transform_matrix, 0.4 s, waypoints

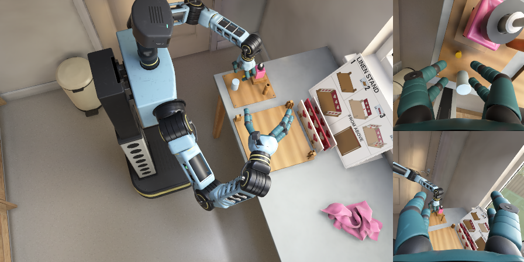R 347 -335 537, 54 84 -7, 78 -47 41, 112, tips 19 -66 131, 19 66 131, -19 66 131, -19 -66 131. L 488 73 77, -3 -1 -100, 34 -94 0, 41, tips 18 29 131, 19 -29 131, -19 -28 131, -19 28 131. Base. Camera -4 -662 1475, 12 34 -93, 95 -31 1
right matrix: -0.314 0.782 0.539 0.347 0.278 -0.467 0.840 -0.335 0.908 0.413 -0.070 0.537; gripper: 0.112; thumb: 0.019 -0.066 0.131; index: 0.019 0.066 0.131; middle: -0.019 0.066 0.131; ring: -0.019 -0.066 0.131
left matrix: 0.942 0.335 -0.028 0.488 0.335 -0.942 -0.014 0.073 -0.031 0.004 -1.000 0.077; gripper: 0.041; thumb: 0.018 0.029 0.131; index: 0.019 -0.029 0.131; middle: -0.019 -0.028 0.131; ring: -0.019 0.028 0.131
base: 0.000 0.000 0.000

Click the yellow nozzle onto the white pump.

right matrix: -0.315 0.781 0.539 0.347 0.279 -0.466 0.840 -0.335 0.907 0.415 -0.071 0.537
left matrix: 0.923 0.384 -0.027 0.488 0.384 -0.923 -0.015 0.073 -0.031 0.003 -1.000 0.069; index: 0.019 -0.028 0.131
